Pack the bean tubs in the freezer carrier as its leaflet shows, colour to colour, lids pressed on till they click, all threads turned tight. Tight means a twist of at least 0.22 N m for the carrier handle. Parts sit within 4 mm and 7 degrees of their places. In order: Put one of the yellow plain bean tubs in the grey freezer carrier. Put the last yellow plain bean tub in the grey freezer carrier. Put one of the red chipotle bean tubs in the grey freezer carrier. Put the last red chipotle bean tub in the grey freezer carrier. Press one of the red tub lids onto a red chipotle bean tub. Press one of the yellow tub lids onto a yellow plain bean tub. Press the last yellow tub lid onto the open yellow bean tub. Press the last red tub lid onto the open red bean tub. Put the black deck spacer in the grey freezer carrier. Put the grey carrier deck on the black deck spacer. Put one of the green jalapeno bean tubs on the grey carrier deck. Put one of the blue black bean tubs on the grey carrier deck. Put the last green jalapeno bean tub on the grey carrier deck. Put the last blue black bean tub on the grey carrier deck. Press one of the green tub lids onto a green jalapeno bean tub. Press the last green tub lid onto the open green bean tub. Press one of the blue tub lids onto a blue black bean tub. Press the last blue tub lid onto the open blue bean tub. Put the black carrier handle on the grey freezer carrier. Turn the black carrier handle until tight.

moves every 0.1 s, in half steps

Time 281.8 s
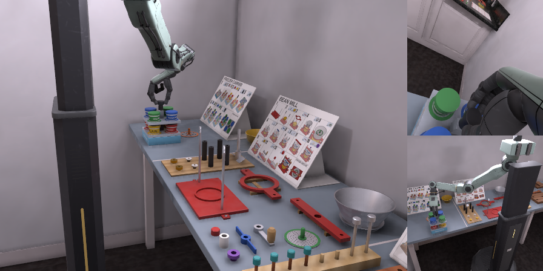C517 R448600718500600500400500498028t520530648i531577650m507579649r487552567e463538640

R498502501500524500500
R498502501500546500500
R498502501500556500500
R498502501500564500500
R498502501500572500500
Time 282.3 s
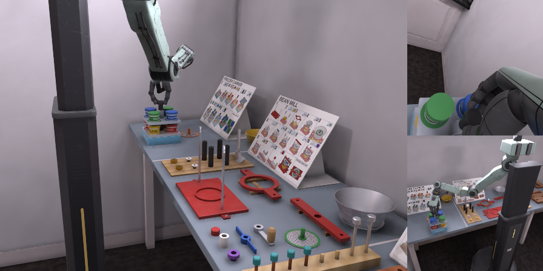C517 R448600718500600499408500538029t519530649i531577650m507578649r487552567e461551628

R498502501502576499500
R500502500502576499500
R500502500503574501500
R501502502500572500500
R501502502500570500500
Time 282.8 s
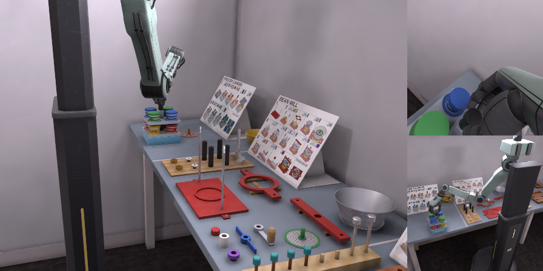C517 R448600719500600499455500589028t519530649i531577650m507579649r487552567e455563612

R500502500502568499500
R500502500502568499500
R500502500499568498500t503515496
R502502499499568498500
R502502499499568498500
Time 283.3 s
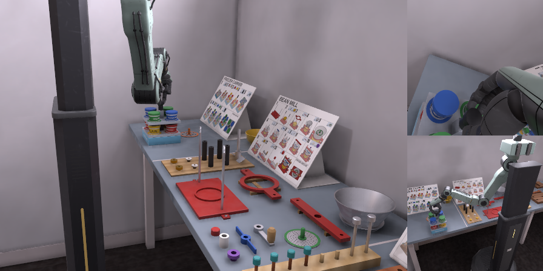C517 R448600719499600500518500598028t519530648i531577650m507579649r487552567e447567606

R500500500499568498500
R500500500499568498500
R500502500500570500500
R500500500500572500500
R500500500499574498500
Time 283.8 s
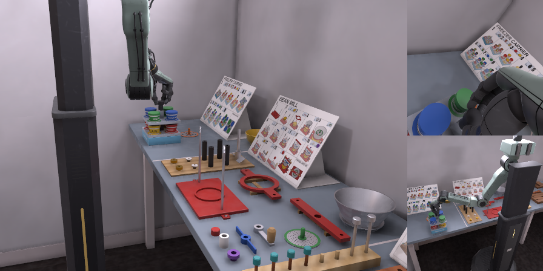C517 R448600719499600501575500566028t520530648i531577650m507579649r487552567e440563612

R498502501497578499500
R500500500497580499500
R500500500497576499500
R499500498498570501500
R499500498498568501500
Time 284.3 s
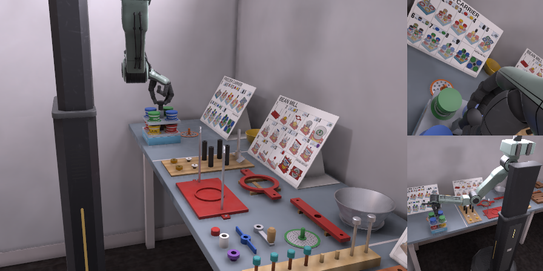C517 R449600719500600501600500500028t519530648i531577650m507579649r487552567e434549630

R499500498498558501500
R498500501498544501500
R498500501499538503500
R499500498499536503500
R500500500498536501500
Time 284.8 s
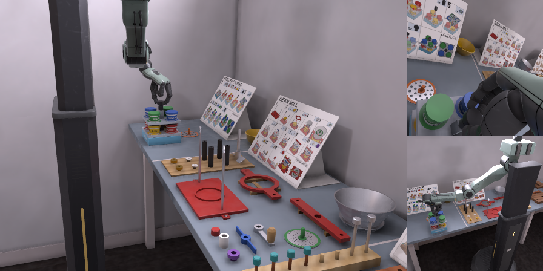C517 R449600719500600500590500457028t520530648i531577650m507579649r487552567e433533644

R498500501498528501500
R497500499
R497500499501502502500
hold
hold
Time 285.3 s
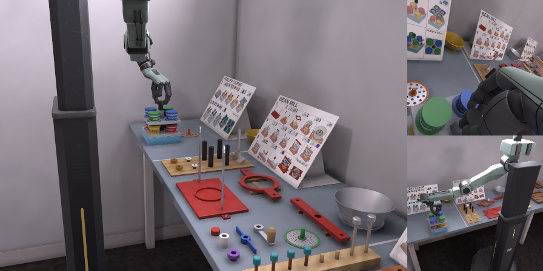C517 R449600719500600500584500446028t520530648i531577650m507579649r487552567e433525649

R497500499500496500500t501507499i499496499m500496499
R497500497500494500500t499500500i500499500m500499500
R497500497501492502500t500499500i500501500m500501500
R497500499501488502500
R497500499500474500500t499500500i500501500m500501500
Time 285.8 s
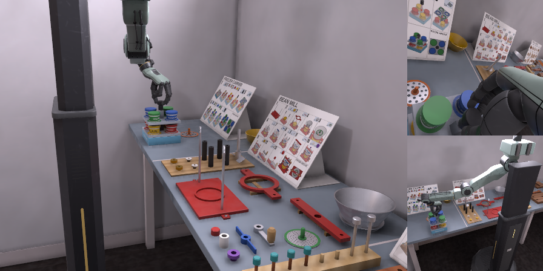C517 R449600719500600500587500451032t520528649i531579650m507580650r487552567e433530646

R497502499500460500500t499499500m500501500
R500500500500454500500t499495500i500504500m500506500r500500501
R502500499500452500500i499508499m500508500r500498505
R500500500500446500500t500497500i499508499m501506500r500497508
R500500500502436499500t501500500i500504500m501502500r500497508
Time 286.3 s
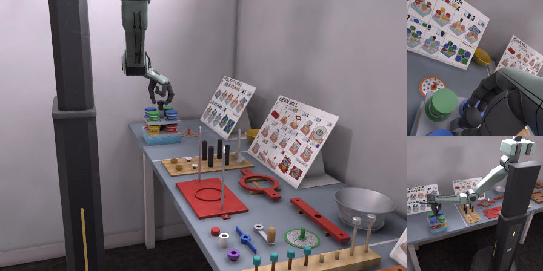C517 R448600719499600499600501492044t519524649i531587650m508588650r487550572e434546632

R502500499502432499500t500501500r500499506
R501500497502428499500i500499500r500500504
R500500500502424499500i500499500
R502502499500422500500
R502500499500424500500r500500501
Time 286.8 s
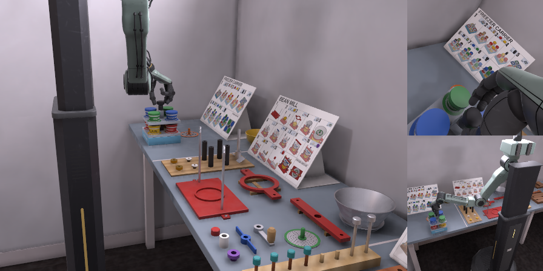C517 R448600719500600499581500559043t519525649i531588650m508588650r487549579e439561615

R500500500503426501500
R500500500503430501500
R502500499501432502500
R502500499501434502500
R500500500501434502500
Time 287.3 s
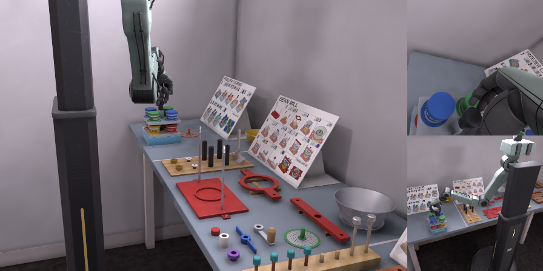C517 R448600718501600499526500596043t519525649i531587650m508588650r487549580e446566606

R501500502501434502500
R501500502501434502500
R500500500501434502500
R500498500499434503500
R502500499499434503500
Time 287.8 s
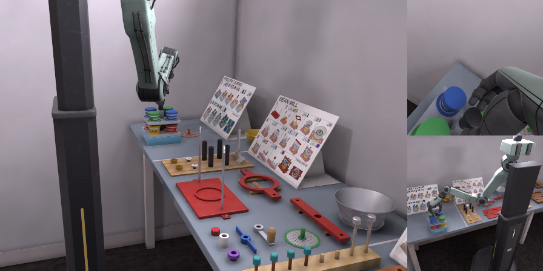C517 R448600719501600500470500595043t519525649i531587650m508588650r487549580e453564610

R503500501499432503500
R500500500499428503500
R500498500499426503500
R500498500499426503500
R500498500498430501500
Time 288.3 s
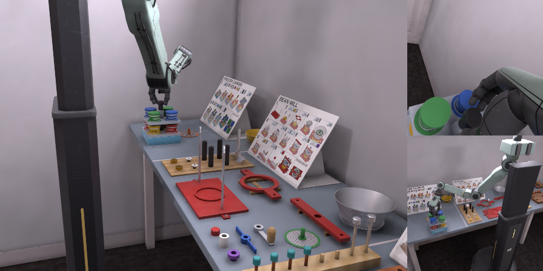C517 R448600719501600501413500549043t519525649i531587650m508588650r487549580e460554624

R502498499498434501500
R502496499498440501500
R500496500498452501500
R500498500498460501500
R499500498498464501500
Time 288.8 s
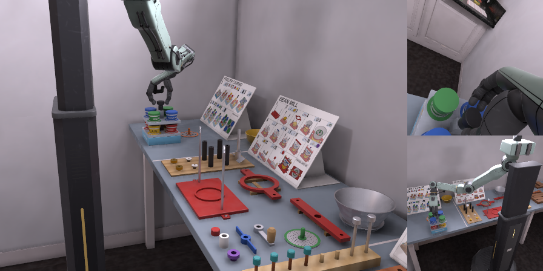C517 R448600719500600500400500499043t519525649i531587650m508588650r487549580e463538640

R500498500500466500500
R498498501500464500500
R498498501500474500500
hold
R501500497500498500500
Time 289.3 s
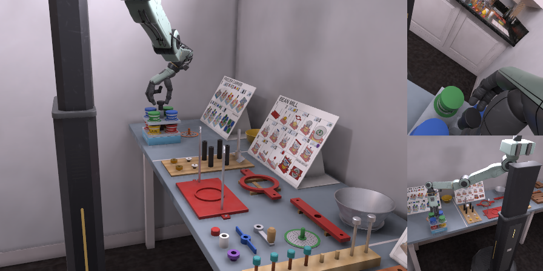C517 R448600719500600500403500474043t519525649i531587650m508588650r487549580e462525649

hold
Ri500499500
R500500500499502498500t500503500i500496500m500496500
R500500500499504498500t500507500i500492500m500493500
R500500500500508500500t500510500i500490500m500490500
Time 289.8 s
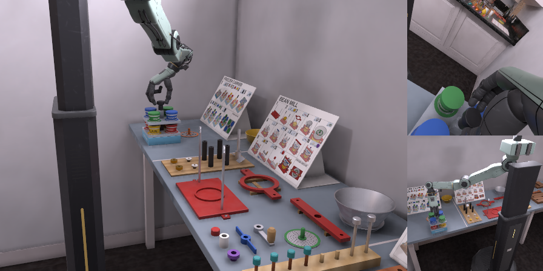C517 R448600719500600500403500475037t519528649i531583650m508584650r487549580e462526648

R502500499500512500500t500499500i500489500m500489500
R499502498500520500500t500501500i500499500m500493500
R500502500500532500500t501507498i499497498m500499498r500500499
R504502499500542500500t502515497i499497498m499499498r500500496
R504502499501544502500t503519496i499494498m499496497
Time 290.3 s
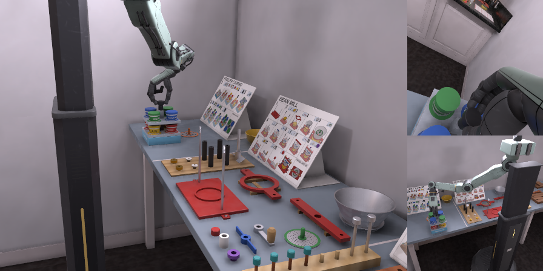C517 R448600719501600500400501499030t518530648i531579650m508579650r487549578e463538640

R500500500501546502500t503516497r500500496
R499500498500554500500i498491498m500493498r500500497
R497500499500564500500r500500497
R497500499502570499500r500500497
R497500499502572499500r500501497
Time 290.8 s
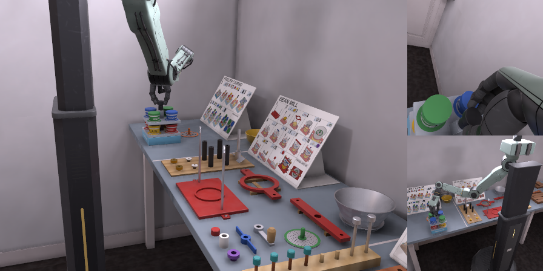C517 R448600719500600500414500552029t518530649i531579650m508579650r487549573e460554624

R498500501500574500500
R498500501500574500500r500501497
R497500499502570499500
R497500499502568499500
R497500499502568499500r500501498
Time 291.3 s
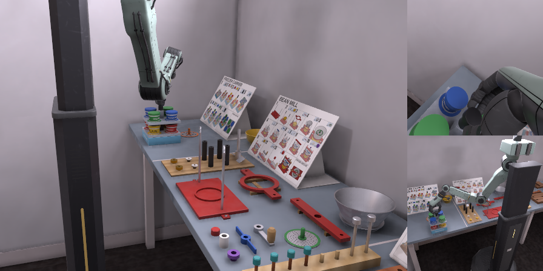C517 R448600719499600500466500594029t518530649i531578650m508579650r487550569e453564609

R498500501499568498500t504516497
R498500501499566498500
R498500501501566497500
R498500501501566497500
R498500501499566498500
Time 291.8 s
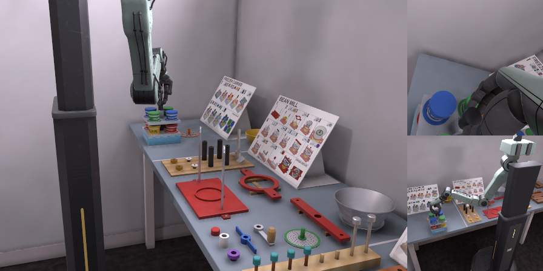C517 R449600719499600500529500596029t518531649i531579650m508579650r487551567e446567606

R498500501499566498500
R498500501499568498500
R498500501499572498500
R498500501499574498500
R498500501497576499500
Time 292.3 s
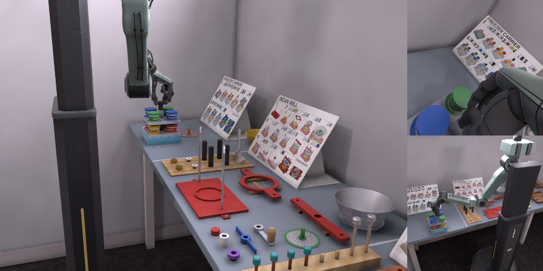C517 R449600719499600501582500557029t519531649i531579650m508579650r487551567e439562614

R498500501497578499500
R498500501497576499500
R500500500497570499500
R500500500497568499500
R500500500497560499500
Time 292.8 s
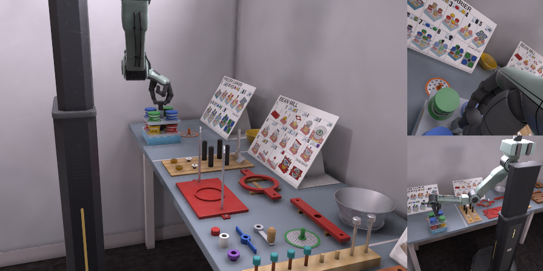C517 R449600718500600501600500490029t519531649i531579650m508579650r487551567e434547632

R500500500498546501500
R500500500498538501500
R500500500498538501500
R500500500498538501500
R500500500498532501500
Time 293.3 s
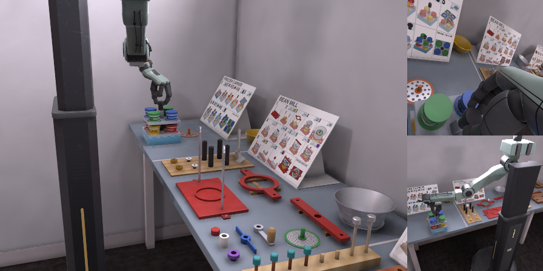C517 R448600718500600500588500452029t519531649i531579650m508579650r487551567e433531645

R500500500500516500500
R500500500500504500500
Rt505515496r500501500
hold
Rt502509498i499495499m500496499
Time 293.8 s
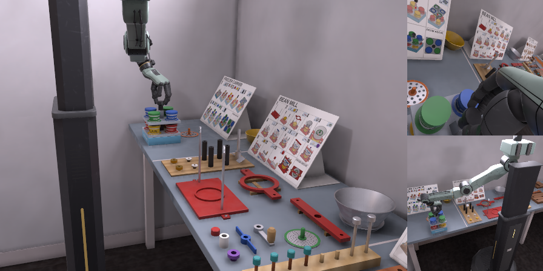C517 R448600718500600500584500446029t520531649i531579650m508579650r487552567e433526648

R500500500500496500500t500502500i500499500m500499500r500499500
R500500500500494500500t499500500i500501500m500501500
R500500500500492500500t499500500
R501500502500484500500t499500500i500501500m500502500
R501500502500470500500t499499500i500501500
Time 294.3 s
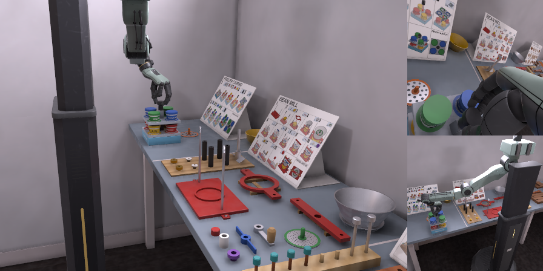C517 R448600718500600500587500450032t519529649i531581650m508580650r487551567e433531645

R498500501500458500500t500496500i500504500m500504500
R499500498500454500500t500494500i500507500m500508500r500499505
R499500498502452499500t500496499i500505499m500508499r500497507
R499502498502444499500t500499500m500503500r500498509
R500502500500436500500t501501500r500499507
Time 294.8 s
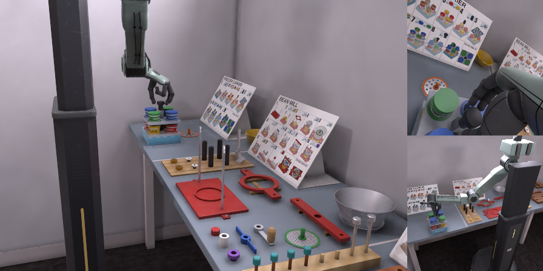C517 R448600719500600500600500496045t519524649i531587650m508589650r487548574e434548631

R502500499500430500500m500498500r500500505
R501500497502426499500
R499500498502424499500
R500500500502424499500r500500501
R503502501500426500500
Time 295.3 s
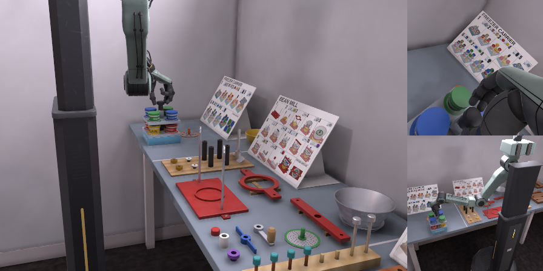C517 R448600719501600500578500562043t520525649i531587650m508587650r487548579e439562614

R502502499501430502500
R502500499501432502500
R502502499501432502500
R500500500501434502500
R500500500501436502500
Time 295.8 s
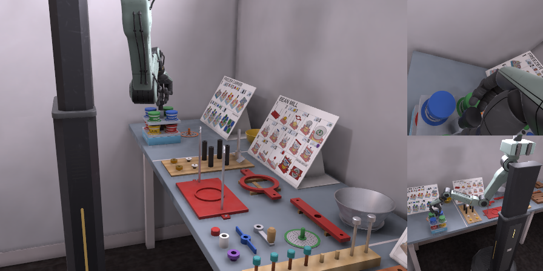C517 R448600718501600499524500597043t520525649i531587650m508587650r487548580e447567606

R501500502501434504500
R501502502501434504500
R501500502501434502500
R500500500499434503500
R500500500499434503500
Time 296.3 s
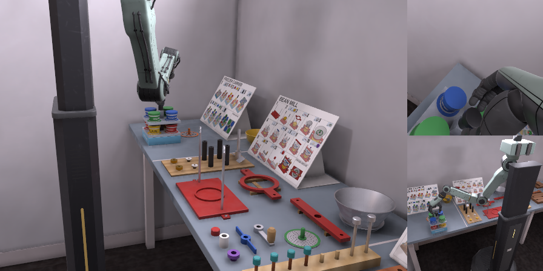C517 R448600718501600500461500592043t520525649i531587650m508587650r487548580e453564610

R501500502499432503500
R501500502498428501500
R500498500498424501500
R500498500497426503500
R500498500497432503500
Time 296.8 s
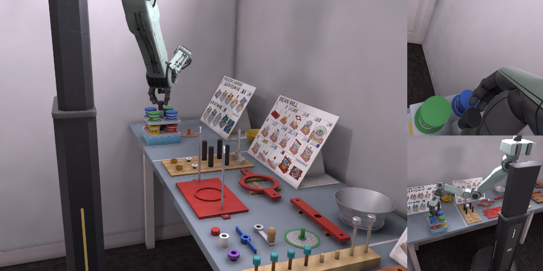C517 R448600719501600501411500547043t520525649i531587650m508587650r487548580e460553625

R502498499498434501500
R501498497498442501500
R499498498498454501500
R500498500498462501500
R500498500500466500500
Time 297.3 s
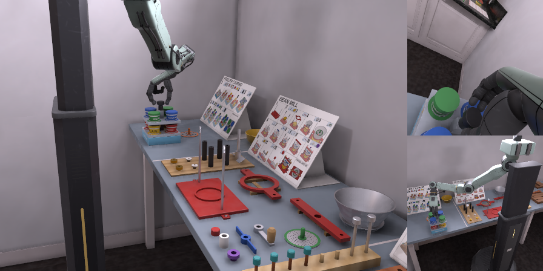C517 R448600719500600500400500497043t520525649i531587650m508587650r487548580e463537640

R500498500500466500500
R497498499500466500500
R498498501500476500500
hold
hold
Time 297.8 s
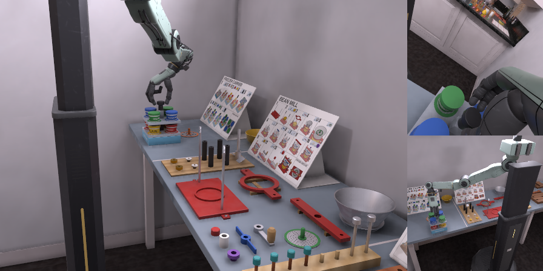C517 R448600719500600500404500474043t520525649i531587650m508587650r487548580e462525649

hold
hold
hold
R502500499
hold
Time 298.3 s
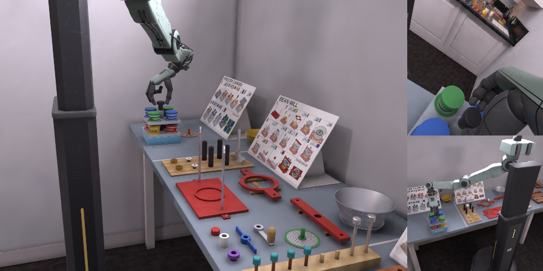C517 R448600719500600500403500474043t520525649i531587650m508587650r487548580e463525649

R501498497
hold
hold
R500502500500502500500t500501500
R500502500500504500500t500505500i500497500m500496500
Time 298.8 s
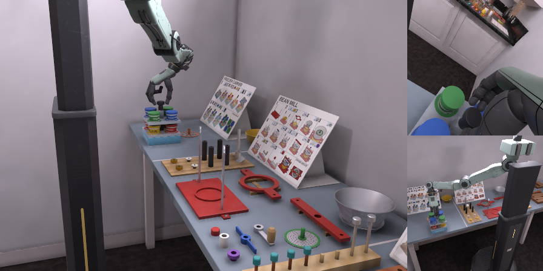C517 R448600718500600500403500475042t520525649i531587650m508587650r487548580e463526648

R500502500500508500500t500508500i500494501m500492500
R500500500500514500500t500510500i500491501m500490500
R499500498500526500500t500499500i500489500m500489500
R499500498500536500500i500497500m500500499
R499500498500542500500t501508498i499498499m500498498r500500499
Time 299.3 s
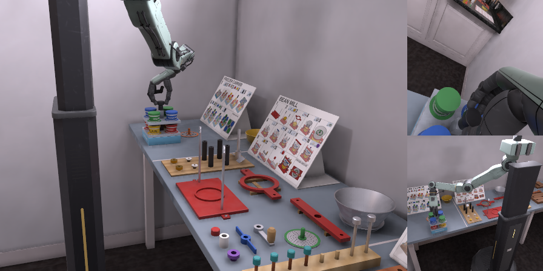C517 R448600718500600500400500494032t519528649i531578651m508579651r487548580e463536641

R502502499500544500500t502517496i499497498m500496497r500500497
R503502501500548500500t502521495i499494498m500493498r500500496
R502500499500558500500t503518496r500500496
R500500500500568500500t502517496i499493498r500500496
R500500500500572500500r500500497
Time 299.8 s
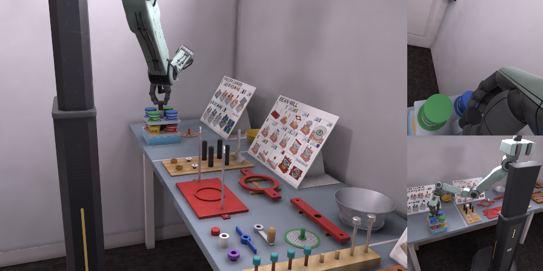C517 R449600718500600499414500551029t519531649i531579650m508580650r487548574e461552626

R497500499502572499500t502516496m499492497r500500497
R498500501502574499500r500501497
R500500500500572500500
R500500500500570500500r500501497
R500500500501568497500
